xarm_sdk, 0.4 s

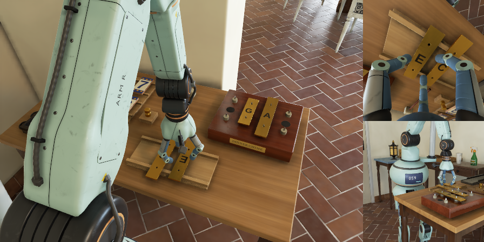R 337 150 55, 1 0 -100, -35 94 0, 58, tips 0 -37 147, 32 18 147, -32 19 147. Base. Camera -37 -237 693, 51 51 -69, 67 -74 -5
arm.set_servo_cartesian([336.9, 149.8, 54.6, -179.8, 0.4, -159.3])
arm.set_gripper_position(344)
arm.move_thumb(0.0, -36.9, 146.8)
arm.move_index(31.7, 18.3, 146.5)
arm.move_middle(-31.8, 18.5, 146.9)
base.move(0.0, 0.0, 0.0)

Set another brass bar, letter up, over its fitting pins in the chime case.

arm.set_servo_cartesian([336.8, 149.9, 49.7, -179.8, 0.4, -159.2])
arm.set_gripper_position(343)
arm.move_thumb(0.0, -37.2, 146.5)
arm.move_index(31.3, 18.7, 146.8)
arm.move_middle(-31.8, 18.4, 147.0)
base.move(-0.1, 0.0, 0.0)
